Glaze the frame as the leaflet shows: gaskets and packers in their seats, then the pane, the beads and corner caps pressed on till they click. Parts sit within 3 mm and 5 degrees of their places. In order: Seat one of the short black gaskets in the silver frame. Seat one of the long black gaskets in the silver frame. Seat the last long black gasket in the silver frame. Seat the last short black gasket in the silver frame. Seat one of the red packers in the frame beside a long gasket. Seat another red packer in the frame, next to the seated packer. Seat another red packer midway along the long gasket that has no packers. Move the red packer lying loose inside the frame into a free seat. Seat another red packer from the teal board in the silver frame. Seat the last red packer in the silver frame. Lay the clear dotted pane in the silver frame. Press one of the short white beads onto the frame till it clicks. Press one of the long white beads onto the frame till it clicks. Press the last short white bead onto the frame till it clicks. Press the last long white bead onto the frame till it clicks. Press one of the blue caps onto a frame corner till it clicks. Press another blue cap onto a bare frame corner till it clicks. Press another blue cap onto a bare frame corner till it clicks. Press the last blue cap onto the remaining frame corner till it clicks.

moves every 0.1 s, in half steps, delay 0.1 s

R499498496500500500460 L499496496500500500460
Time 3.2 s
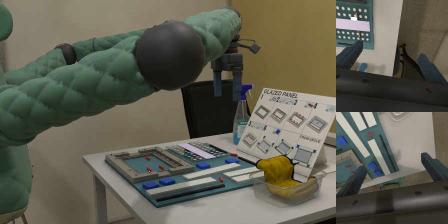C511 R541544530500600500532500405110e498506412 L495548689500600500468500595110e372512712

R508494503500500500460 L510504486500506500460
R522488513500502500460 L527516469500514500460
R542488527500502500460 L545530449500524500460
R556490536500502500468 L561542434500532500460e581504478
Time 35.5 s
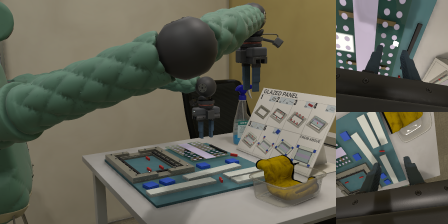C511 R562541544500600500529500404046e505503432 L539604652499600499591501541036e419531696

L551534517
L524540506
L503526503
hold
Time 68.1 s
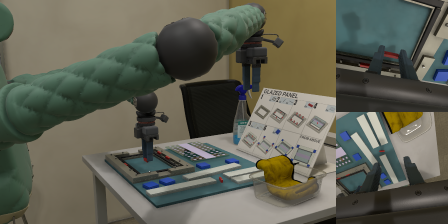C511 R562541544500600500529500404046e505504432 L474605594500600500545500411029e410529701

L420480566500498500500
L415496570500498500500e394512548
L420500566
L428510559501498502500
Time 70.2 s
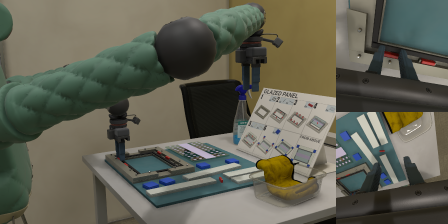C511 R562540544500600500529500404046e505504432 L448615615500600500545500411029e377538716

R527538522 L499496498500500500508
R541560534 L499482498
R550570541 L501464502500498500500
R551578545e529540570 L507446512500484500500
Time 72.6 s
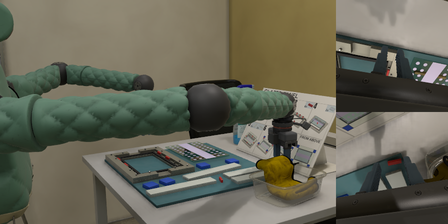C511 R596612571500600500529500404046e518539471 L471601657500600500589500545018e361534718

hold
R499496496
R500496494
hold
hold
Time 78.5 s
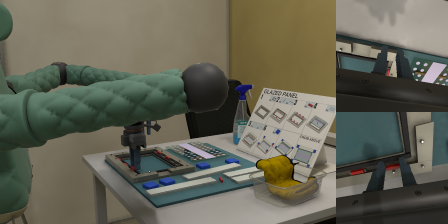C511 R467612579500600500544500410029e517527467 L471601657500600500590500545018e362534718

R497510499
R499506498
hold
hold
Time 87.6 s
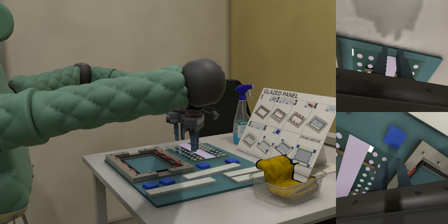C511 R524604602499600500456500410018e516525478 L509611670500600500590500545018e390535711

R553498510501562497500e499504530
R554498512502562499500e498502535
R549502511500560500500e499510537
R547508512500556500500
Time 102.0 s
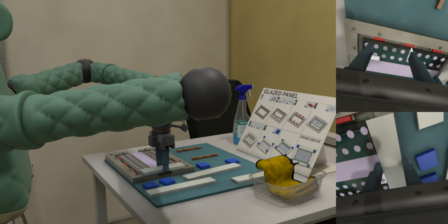C511 R491612574500600500545500411040e516529454 L490600626500600500543500410070e396531709

R499520498
hold
hold
R499506498
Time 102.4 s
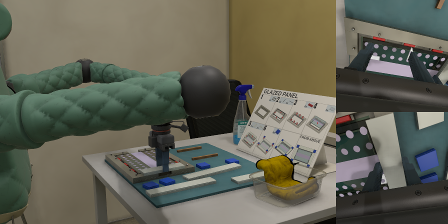C511 R491613574500600500545500411040e516528455 L490601626500600500543500410070e396531709

R499494498
R499492498
hold
hold
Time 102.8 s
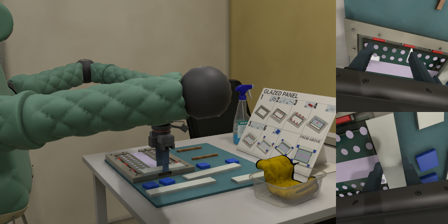C511 R491613574500600500545500411040e516528454 L490601626500600500543500410070e396531709

hold
R499492498502500499510
R499492498502500499508
R497494499500500500500
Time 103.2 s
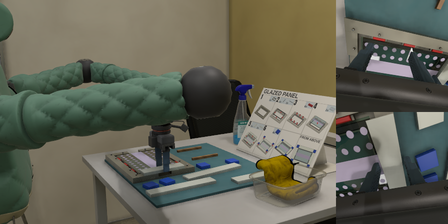C511 R491612574500600500545500411050e516528454 L490600626500600500543500410070e396531709

R497498499
R499496498
R499484496
R497470493
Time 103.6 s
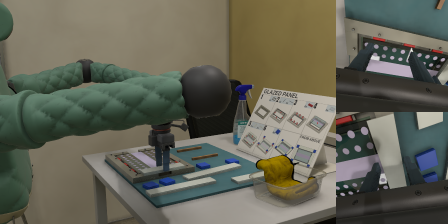C511 R491611574500600500545500411048e516528454 L490601626500600500543500410070e396531709

R496464474
R497466448500500500509
R498478420e486496422
R494490404e481500409
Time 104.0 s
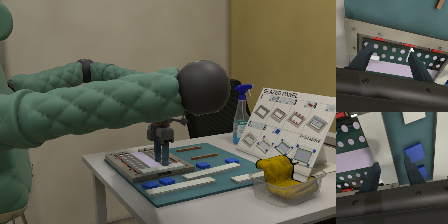C511 R491605565500600500545500411057e514524443 L490600626500600500543500410070e396531709

R494498398e476506402
R495498395e471510400
R494498398e468516397
R495498408500502500500e466516410
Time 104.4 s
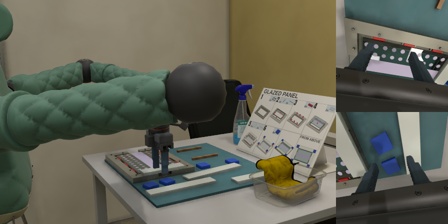C511 R490605546500600500545500411057e509524427 L490600626500600500543500410070e396531709

R508506441e479514444
R519512478
R515510499
hold
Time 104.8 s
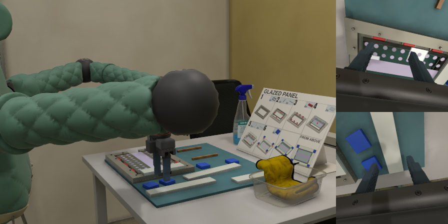C511 R492607536500600500544500410057e504527413 L490601626500600500543500410070e396531709

hold
hold
R518508508
R539522519
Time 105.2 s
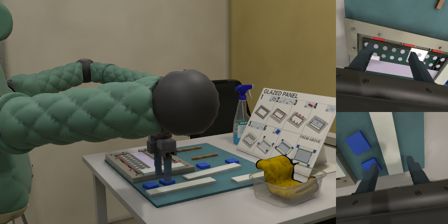C511 R494607537500600500544500410057e505527414 L490600626500600500543500410070e396531709

R545526522500498500500
R537520520
R521510511
hold
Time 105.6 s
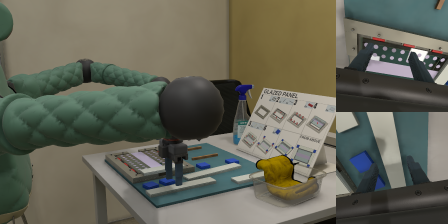C511 R501612541500600500545500411057e507530418 L490601626500600500543500410070e396531709

hold
hold
R508504503500500500497
R515512507
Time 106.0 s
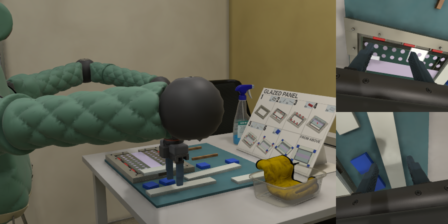C511 R502612541500600500545500411057e507530418 L490600626500600500543500410070e396531709

R518516508e508510516
R515514507e508508514
R515512507e508510514
R515512505500502500500e508514514
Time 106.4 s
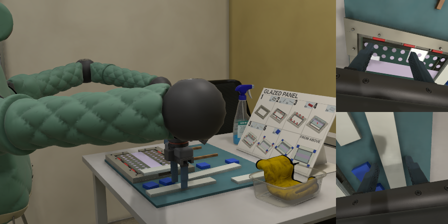C511 R506616543500600500545500411054e508532420 L490600626500600500543500410070e396531709

R508508503e506512511
R503500501e504504511
hold
R499496498499500498478
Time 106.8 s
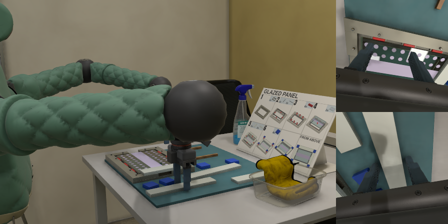C511 R507617544500600500544500410054e508532421 L490601626500600500543500410070e396531709

R497498499
hold
hold
hold
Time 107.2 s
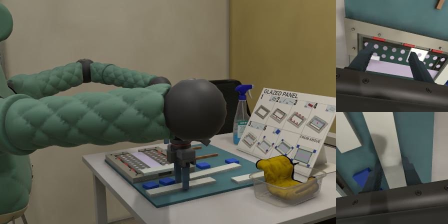C511 R507617544500600500544500410040e509532422 L490601626500600500543500410070e396531709

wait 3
R496470501503502501500
R489444506503508501500
R467428521500522500500
R443430541500538500500
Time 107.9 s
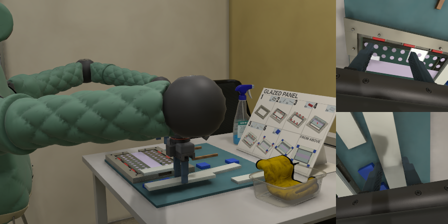C511 R506610545500600501540501408040e508530421 L490601626500600500543500410070e396531709

R427456555500550500500e517466568
R420480560500558500500
R416494561500562500500
R416496561500562500500
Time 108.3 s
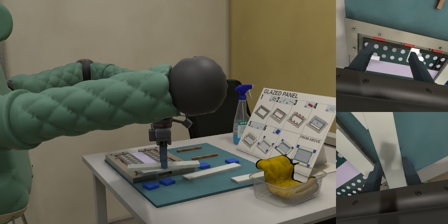C511 R488603558500600500497500400040e512521438 L490601626500600500543500410070e396531709

R416496561501560502500e517490596
R416498561503560501500e513486596
R416498561502560499500
R414496562500562500500
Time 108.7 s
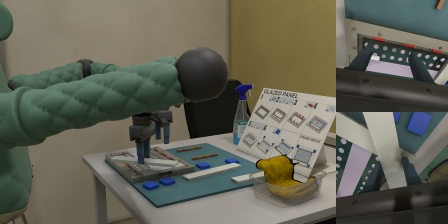C511 R473603570500600500460500408040e514518452 L490601626500600500543500410070e396531709

R416496561501562502500
R416496561503562501500
R420498560502560499500e493490605
R427502555500554500500e491492600
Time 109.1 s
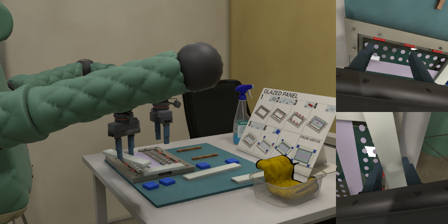C511 R456603583500600500424500434040e514515474 L490601626500600500543500410070e396531709

R449516541500538500500e495506572
R475528520503520501500e500522539
R493522505503508501500
hold
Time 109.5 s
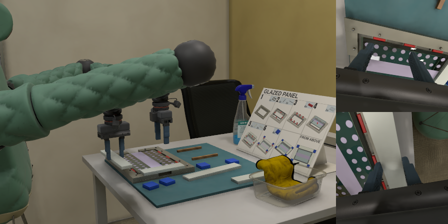C511 R447607591500600500411500455040e513515490 L490601626500600500543500410070e396531708

hold
hold
R516498509499502498500
R532500518500504500500
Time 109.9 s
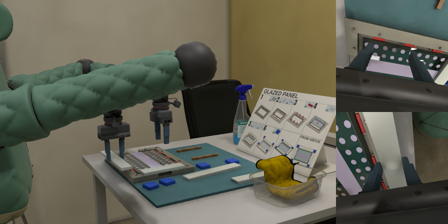C511 R447607591500600500411500455040e513515490 L490600626500600500543500410070e396531709

R529504515500504500500
R515506507
R505506502
R503506501
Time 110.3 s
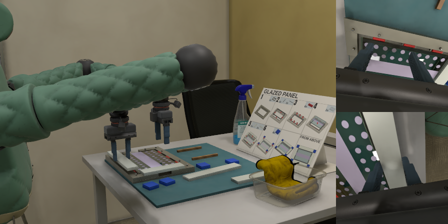C511 R453609594500600500410500457040e513516490 L490601626500600500543500410070e396531708

R502506499
R502506499
R499508498
R499510498
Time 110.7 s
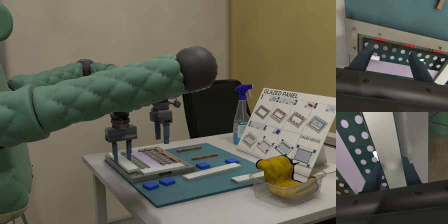C511 R453611595500600500410500457040e513518491 L490601626500600500543500410070e396531709

R499508498
hold
hold
R499512498
R499520498
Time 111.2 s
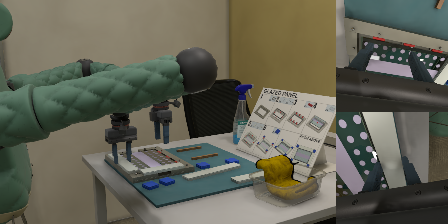C511 R453612594500600500410500457040e513519491 L490600626500600500543500410070e396531708

R499520498
hold
hold
hold
R499504498
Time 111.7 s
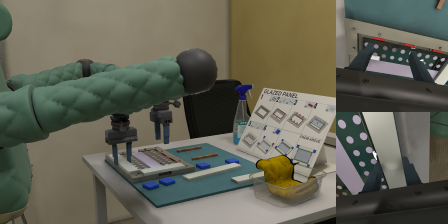C511 R453613594500600500410500456040e514519491 L490601626500600500543500410070e396531708

R499494498
R499492498
hold
hold
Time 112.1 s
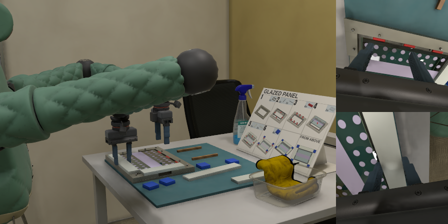C511 R453613594500600500410500456040e514519491 L490601626500600500543500410070e396531708

hold
R499492498500500500510 L523498481
R499490498500500500507 L548500463
R499476498 L573502445
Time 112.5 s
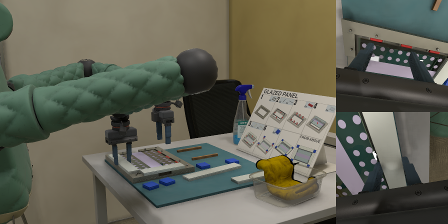C511 R453612594500600500410500456050e514519491 L495601623500600500543500410070e402531706

R502466493500504500500 L586500438e599500446
R508460476500516500500 L592500433e603498438
R517460455500532500509e500476444 L594500431e603502433
R529470436500546500500e502478425 L592502431e597510429
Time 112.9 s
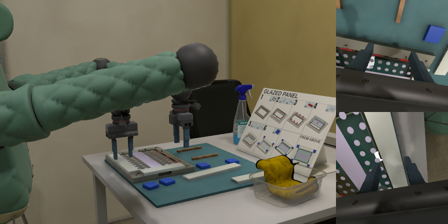C511 R455606591500600500407500464047e513516488 L512601612500600500543500410070e417530697

R535482423500554500500 L592500431e594512426
R535492418500558500500 L592500433e589512424
R535494416500560500500 L594500432499502498500e589516417
R537492416500560500500 L594500432e588520411
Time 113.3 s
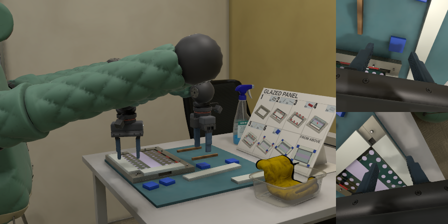C511 R463602574500600501400500508056e513510464 L534602596499600500543500410070e440530678

R537492418500558500500 L592502433e581518410
R535492418500558500500 L592502433e579520404
R535492418498560501500 L592500433e577522398
R535492418498560501500 L594500432e571522394
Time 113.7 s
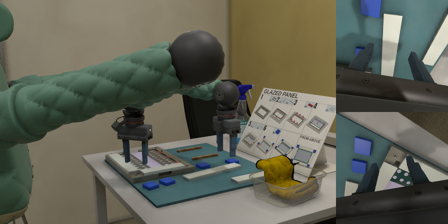C511 R470601558500600501411499545056e511509448 L552603584499600500543500410070e452532665

R534492425500554500500 L591502436
R526494439499544498500 L588510439
R519496459497532499500 L578518447
R509496479498518501500 L543530467
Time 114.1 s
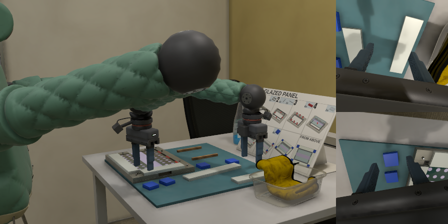C511 R477601543500600501434500575056e505510426 L573605569499600500543500410070e468537639

L508540486e517530466
L494528502
hold
hold
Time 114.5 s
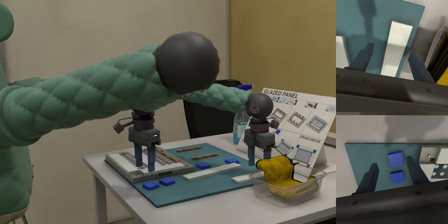C511 R478600542499600500436499577056e505510425 L574611567500600500543500410070e469539636

hold
hold
L496498501
R498498505
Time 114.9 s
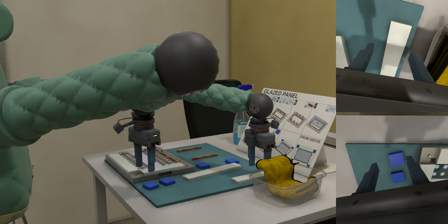C511 R478600542499600500436499577056e505510424 L574612566500600500543500409070e469540636

R496498506
hold
hold
hold
L486502497
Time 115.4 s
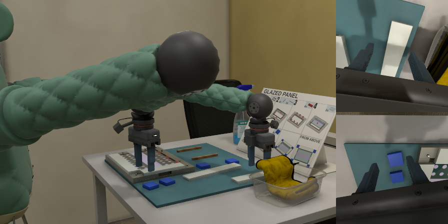C511 R478601542499600500436499577056e505510425 L574612567500600500543500410070e469540636

L476506492
L469510492
L469512492
L478516493
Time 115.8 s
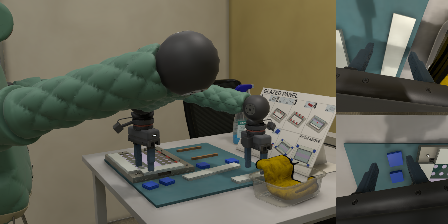C511 R478601542499600500436499577056e505510425 L571613565500600500543500410070e468540639

L488516496
L493512498
L496504501
hold
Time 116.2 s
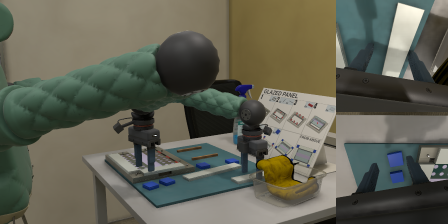C511 R478601542499600500436499577056e505510425 L568617564500600500543500410070e467542640

L498496501500500500461
L498496501
hold
hold
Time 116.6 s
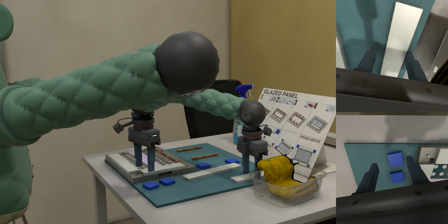C511 R478601542499600500436499577056e505510425 L568617564500600500543500410043e467542640

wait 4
L497496503
hold
hold
hold
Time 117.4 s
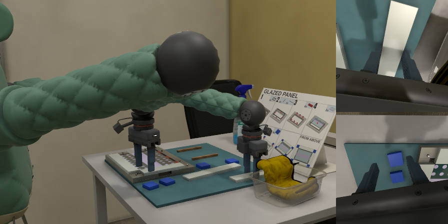C511 R478601542499600500436499577056e505510425 L568617565500600500543500410039e467542640

L493470503e503494492
L486444508e497480503
L466428523e485468527
L445432540
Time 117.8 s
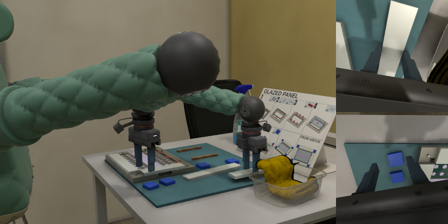C511 R478601542499600500436499577056e505510425 L567612565500600500543500409039e466539642

L425452556
R499496503 L415478564e451490580
L411494565
L408496567
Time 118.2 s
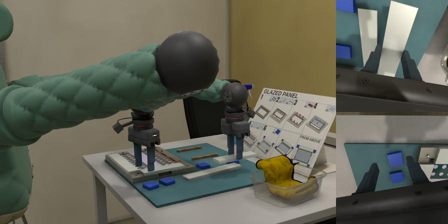C511 R478600543499600500436499577056e505510425 L553603575501600500543500410039e457532657

L407498565
L410498566e436500575
L408498567
L410496566
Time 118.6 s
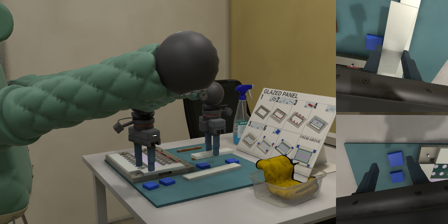C511 R478600543499600500436499577056e505510425 L532603590501600500543500410039e439530679

L408498567
L410498566e424504565
R498498501 L408500567e421504562
L408498567e419508558
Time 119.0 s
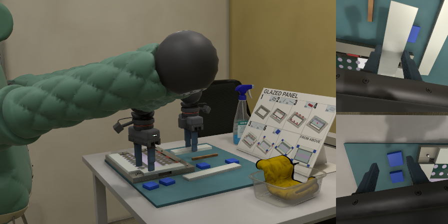C511 R478600543499600500436499577056e505510425 L516603602501600500543500409039e426530691

L410498566e418512554
L411498564e415510551
L409498564e409512549
L411496564e406512546
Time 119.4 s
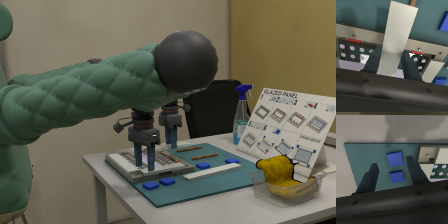C511 R478601543499600500436500577056e505510425 L495603618501600500543500410039e402531706

L408496567e397514545
L409496564e399514538
L411498564e394514536
L413498563
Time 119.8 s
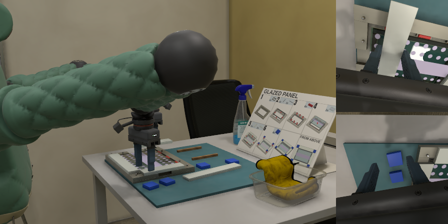C511 R478600543499600500436500577056e505510425 L478603630501600500543500410039e384533713

L414500560
L420502554
L448514532
L475526512500498500500
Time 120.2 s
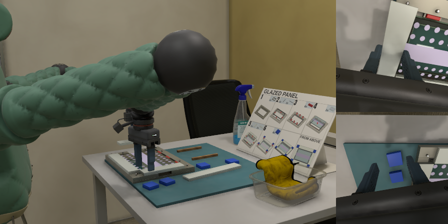C511 R478600543500600500436500577056e505510425 L459604644501600500543500410039e357538719

L493520498
L499506496
hold
hold
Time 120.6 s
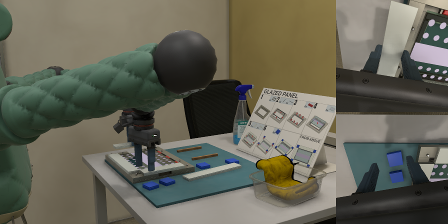C511 R478601543499600500436500577056e505510425 L457607644500600500543500410039e356539719

L497496499
hold
L500496496
hold
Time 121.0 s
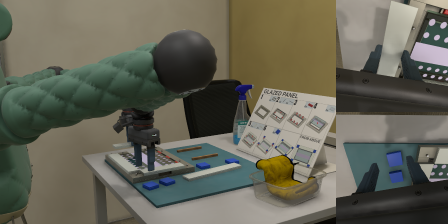C511 R478600543500600500436500577056e505510425 L457607644500600500543499410039e356539719

hold
hold
L506498476500498500500
L512500459e556490490
